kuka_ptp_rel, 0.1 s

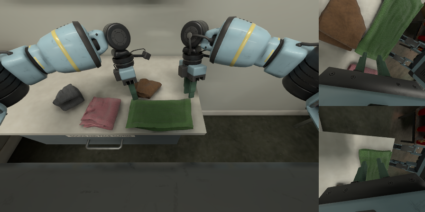R joints 116 22 -90 78 -76 102 -51, 506 -122 861, -38 -5 -92, -87 -30 38, 29. L joints 112 27 -85 85 104 -94 -13, 498 101 860, -33 -13 -93, -89 -28 36, 29. Torso joints 363. Base. Head 0 58. Camera 198 0 1250, 53 0 -85, 0 -100 0

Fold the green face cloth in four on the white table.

R: PTP_REL {A1 0.25, A2 0.43, A3 0.38, A4 1.73, A5 -1.00, A6 -0.70, A7 -2.43}
L: PTP_REL {A1 -0.05, A2 1.15, A3 0.15, A4 3.85, A5 -1.52, A6 2.27, A7 5.75}
